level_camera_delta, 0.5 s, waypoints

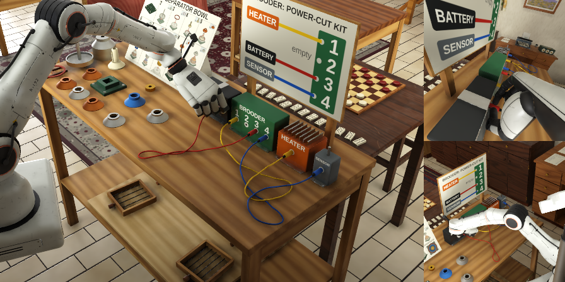R 14 914 1424, 27 93 24, 66 0 -75, 1, tips 25 51 154, 26 81 157, 9 64 89, -15 61 79, -32 59 72. Base. Camera 951, 0 59 81, 100 0 0

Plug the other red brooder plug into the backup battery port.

R498481498500500500508t499495500i499507499m500498514r501494509l502496510 B500500500
